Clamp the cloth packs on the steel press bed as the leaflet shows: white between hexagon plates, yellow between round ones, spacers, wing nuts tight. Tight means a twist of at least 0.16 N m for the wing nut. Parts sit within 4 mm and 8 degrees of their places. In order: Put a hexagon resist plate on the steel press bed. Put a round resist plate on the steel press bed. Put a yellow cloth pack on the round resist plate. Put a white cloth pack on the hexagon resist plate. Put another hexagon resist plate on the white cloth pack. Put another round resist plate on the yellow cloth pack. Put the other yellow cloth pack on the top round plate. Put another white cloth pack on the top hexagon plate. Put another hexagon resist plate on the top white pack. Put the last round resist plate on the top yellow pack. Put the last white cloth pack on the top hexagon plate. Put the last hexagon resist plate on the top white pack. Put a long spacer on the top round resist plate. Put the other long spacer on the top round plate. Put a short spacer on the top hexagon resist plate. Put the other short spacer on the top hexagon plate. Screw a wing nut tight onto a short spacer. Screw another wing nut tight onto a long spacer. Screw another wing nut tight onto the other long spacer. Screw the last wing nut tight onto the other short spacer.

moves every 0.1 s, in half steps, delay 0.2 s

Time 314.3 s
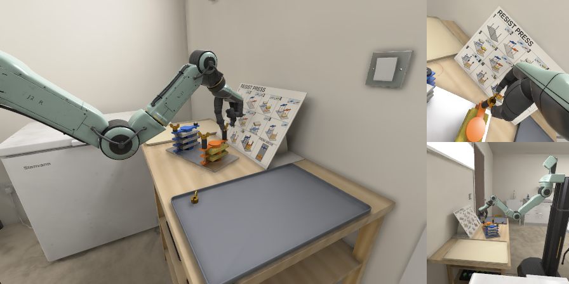C522 R510558443500600500575500566024t513525648i520585650m508552589r486548580e429550385

R518500530502494500500t507501501
R529500520500492500500t507505500
R535500507500492500500t505507499
R535502491500494500500t501510499
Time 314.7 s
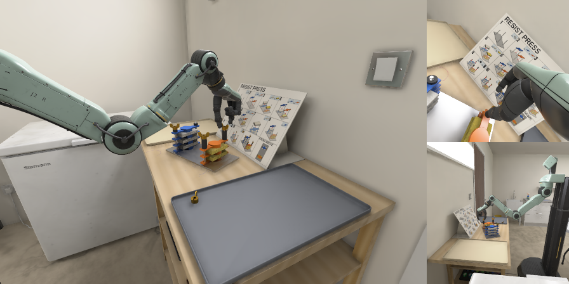C522 R510558449500600500572500570030t516519649i520585650m508552589r486548580e431547389

R529502477500494498500t497509499
R519502465500492498500t494508499
R507500458502492498500t492503499
R490502461500492498500t491499500
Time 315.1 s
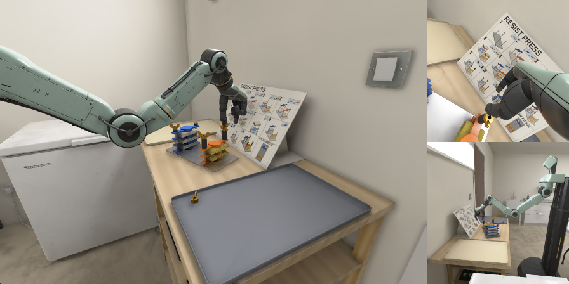C522 R516558451499600499568501574025t527524649i520585650m508552589r486548580e435543388

R476504468500492500500t491495501
R466504485500492502500t494493501
R464502499500492500500t498492501
R465502513500492500500t500493501
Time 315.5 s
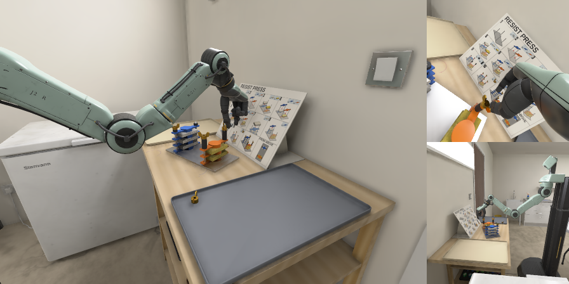C522 R515558443500600500563500578016t518533647i520585650m508552589r486548580e434546384

R472500525500492502500t502494501
R485500534500494502500t504495501
R499500536500494500500t505498501
R514500533500492500500t506501500
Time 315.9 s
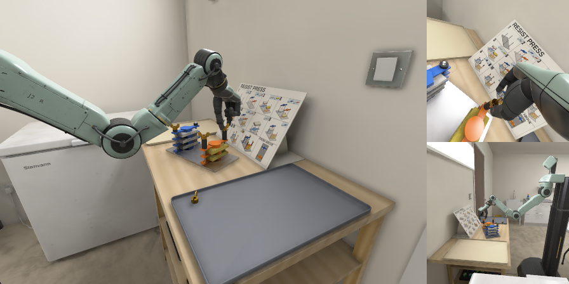C522 R508558445500600500558500582025t514525648i520585650m508552589r486548580e432549384

R525500526500492500500t506504500
R533502511500494500500t504507499
R535502497500494498500t500509499
R532502482502492498500t497509499
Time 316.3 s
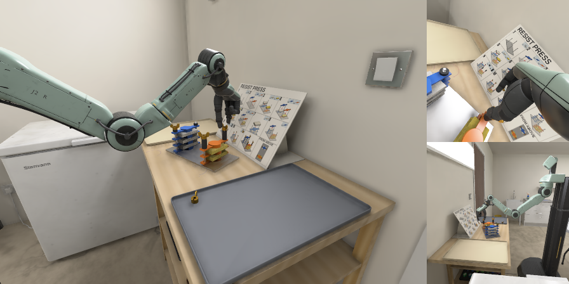C522 R510558452500600500553501585031t521518650i520585650m508552589r486548580e434544388

R527502469502492498500t493508499
R512502462500492498500t492504499
R496502458500492500500t490499500
R481504463500494500500t491495501
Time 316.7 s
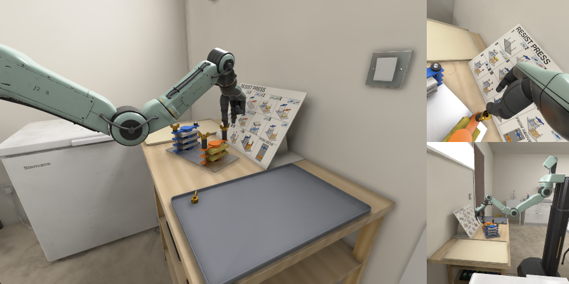C522 R515558451500600500549500587021t527528648i520585650m508552589r486548580e438541387

R470504476500494500500t494492501
R463502492500492500500t498491501
R464502507500492500500t501492501
R469502522500492502500t503493501
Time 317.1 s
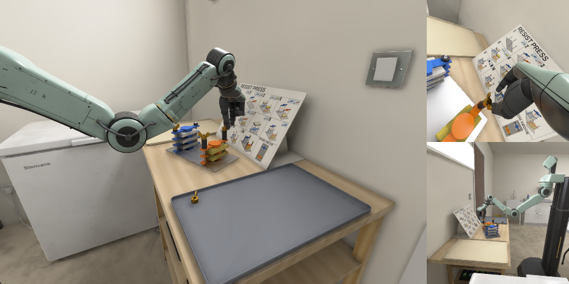C522 R513558443500600500544499590018t515531648i520585650m508552589r486548580e436545383

R479500532500492502500t504496501
R495500536500492500500t506499501
R507500534500492500500t506502500
R519500528500494500500t506505500
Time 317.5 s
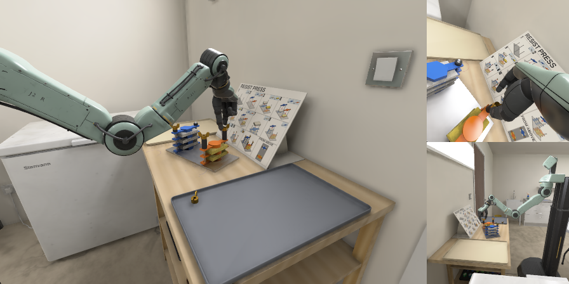C522 R506558447500600500538500592028t514522649i520585650m508552589r486548580e434546384

R531500519500494500500t504507499
R536500501500492500500t500509499
R535500487500492498500t497509499
R528500471500492498500t493507499
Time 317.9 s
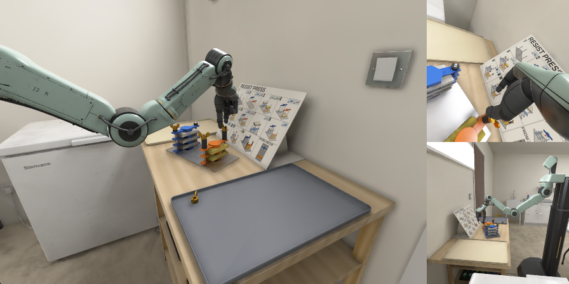C522 R509558453499600500533501594030t524520649i520585650m508552589r486548580e437541388

R516502464502492498500t492503500
R502502462500494500500t491499500
R490504461500492500500t491494501
R480504469500492500500t494491501
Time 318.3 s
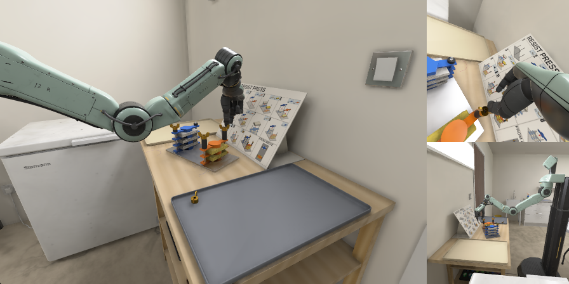C522 R514558449500600500527500596016t525534647i520585650m508552589r486548580e441538385

R475504483500492500500t498490501
R476500495500492500500t501492501
R482500500500494502500t503493501
R490500500500496502500t504495501
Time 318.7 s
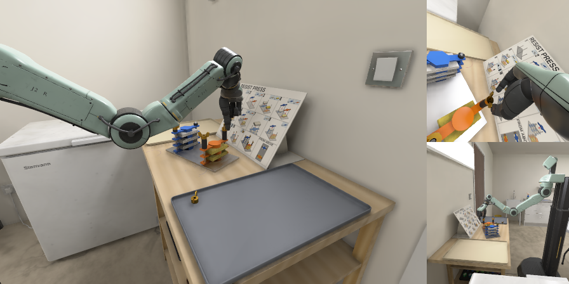C522 R511558443500600500522500598021t514529648i520585650m508552589r486548580e439541382

Rt505497501
Rt505499500
Rt504501500
Rt504503500
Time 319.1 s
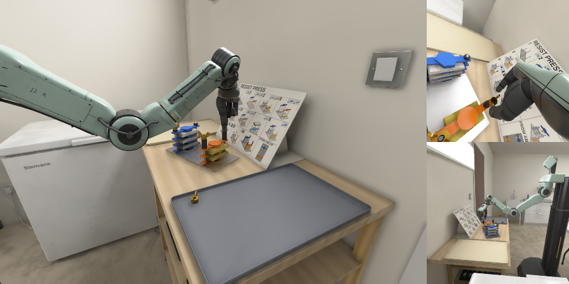C522 R509559443500600500519500598027t516523649i520585650m508552589r486548580e439542382

R500500502
R500500500500502500500t501502500i500495500
R498498498500506500500i500494500
R497498495500512500500i501493500
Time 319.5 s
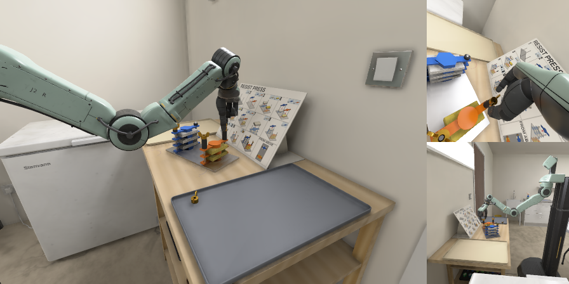C522 R509559443500600500519500598028t519522649i520585650m508552589r486548580e439542382

R499500496500518500500t501502500
R499500494500528500500t501509498i501493498m500500499r500500499
R497500493500540500500t502518497i502486496m500500496r500500496
R499500494498552500500t502520496i503482494
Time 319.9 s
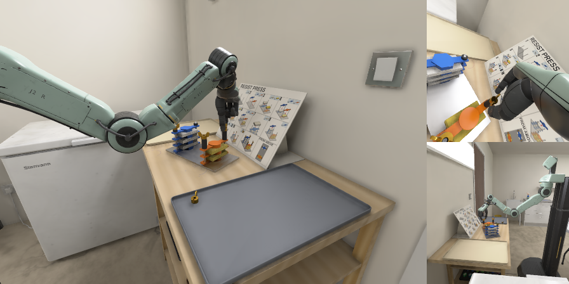C522 R508558442500600500527500596024t519523649i520579650m508552589r486548580e437544382

R499498496498564500500t502519496i503484495m500500496r500500496
R498500498500570500500t502513496m500500496r500500497
R498500500500572498500t503515496i502484495m500500496r500500497
R498502500498572500500t504516495i502483494m500500496r500501497
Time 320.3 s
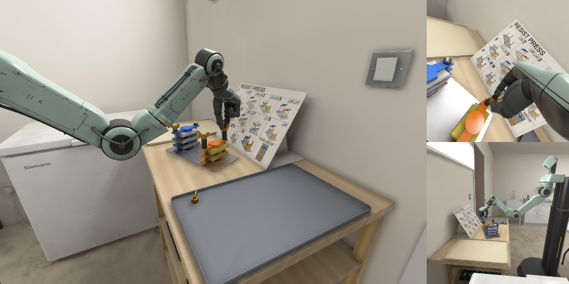C522 R508558441499600500561500579005t519537647i522569648m508553585r486549576e431550383

R498502500498572500500t505518495i502482493m500500496r500501497
R498502498498564500500i502484494m500500496r500501497
R498502498498550502500t507514497i501488496r500501497
R499502496498538502500t508510498i501491497m500501497r500501497
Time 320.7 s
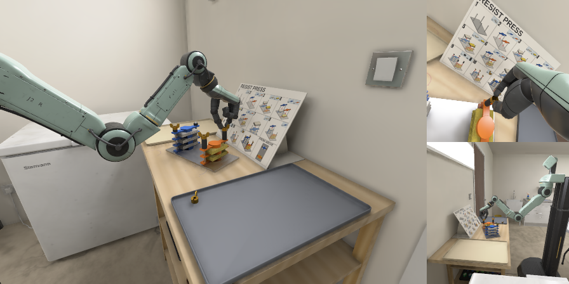C522 R508558442500600501593499536003t513538646i523568648m508553580r486549572e424553388

R499502496496528501500t509508500i500494498
R499502494496518501500t510505500i499497499r500501498
Rt511502501i498500500r500501499
Rt512500501i498502500m500500501r500501500
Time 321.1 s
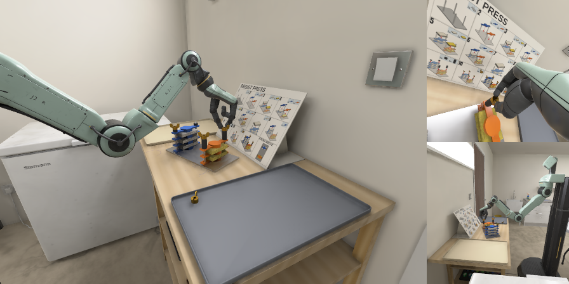C522 R508558442500600501600500508002t508539646i523568648m509554576r486551568e423552393

Rt512499502i498503501m500500502r500500502
Rt512498502i498504501m500499504r500499504
R499502494498486500500t509498501i498505501m500499504
R499502494498452500500t509496502i498508502m500499506r500498505
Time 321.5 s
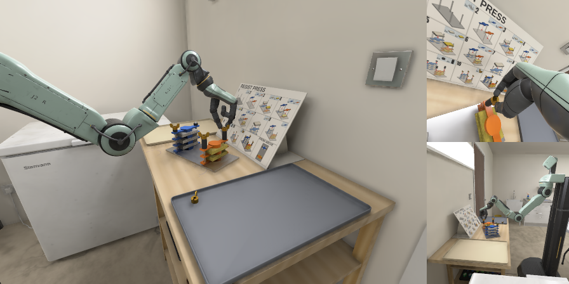C522 R508558442500600501600500506003t508538646i523568648m509554577r486551569e423552393

R499500494498428502500t508493502i497512502m499500507r500499507
R501498494500420502500t508492502i497512501m499501506r500499507
R503486496502432500500t506494501i498510500m500502504r500499505
R500466500502452500500t503497500i499504499m500500503
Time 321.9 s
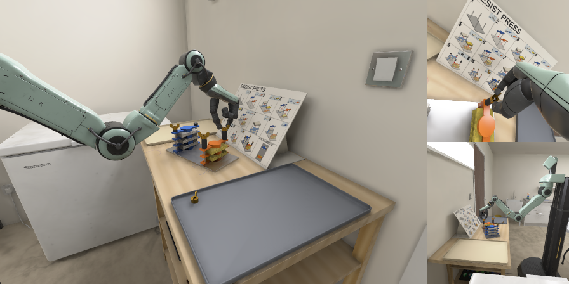C522 R508558441500600500593500537009t515535648i522575650m508552584r486549574e424553389

R500464500500472500500i500501500
hold
Rm500499501
hold
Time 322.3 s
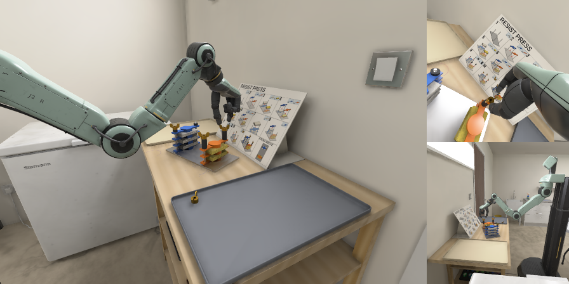C522 R508553441500600500572500569019t520530648i520583650m508553588r486548579e431549385

R500500500m500500501
R495496487500504500500
R487488465500514500500
R477486434500524500500
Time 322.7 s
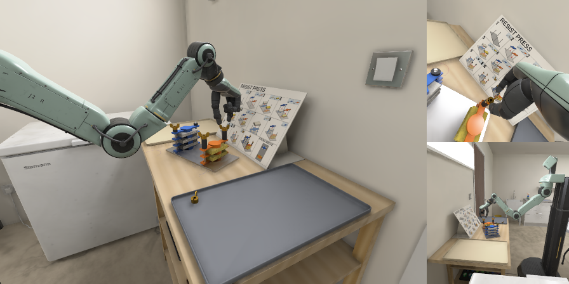C522 R508552441500600500572500569019t520530648i520583650m508552590r486548579e431549385

R467490403500534500500
R460498386500538500500
R459500379500540502500
R459508381500540502500
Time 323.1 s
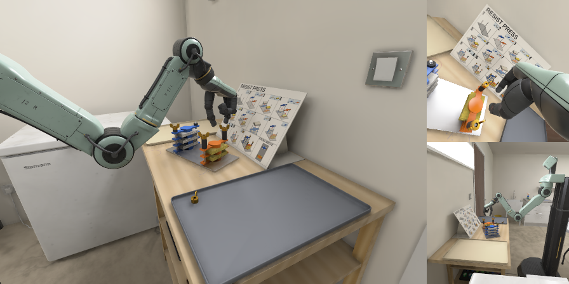C522 R502550424501600501585499553019t520530648i520583650m508552590r486548579e427555380

R461520382498540502500
R461534384497540504500
R461546390497540504500
R463556392498540502500
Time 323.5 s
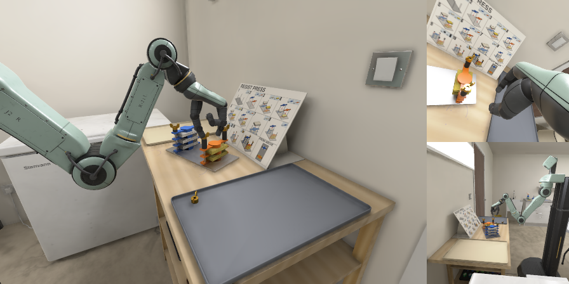C522 R494553398501600501597499525019t520530648i520583650m508552590r486548579e418564369

R465560393498540502500
R467560401498538502500
R470558416498534502500
R478552440498526502500
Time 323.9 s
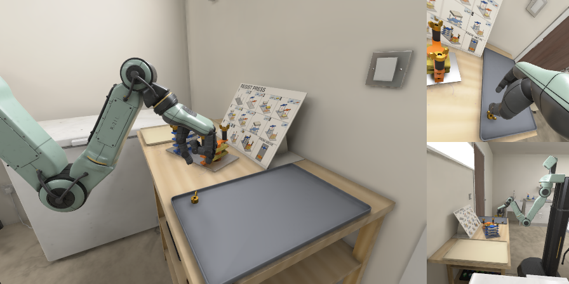C522 R486565374500600501600500495019t520530648i520583650m508552590r486548579e404573359

R490544469498518500500
R498532487496512499500
R499516496
hold
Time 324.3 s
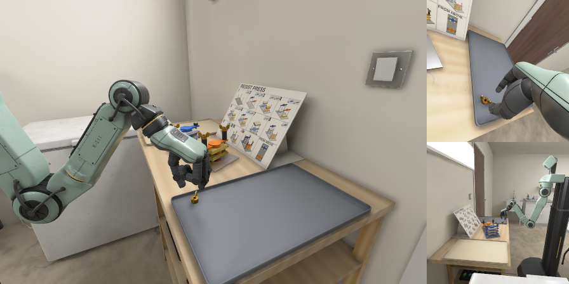C522 R482576363500600501597500478019t520530648i520583650m508552590r486548579e391578354

R500500500500500500500
hold
hold
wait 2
R503514513
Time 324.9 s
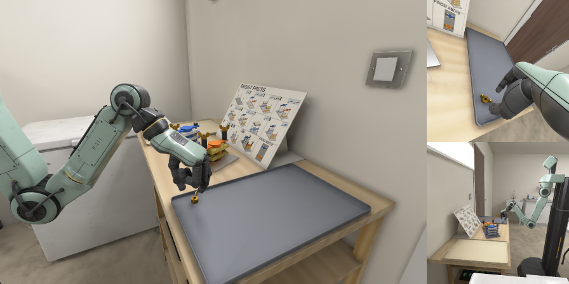C522 R482577363500600500597500476019t520530648i520583650m508552590r486548579e390578354

R507530524500498500500
R507538518
R503536505
R498532500
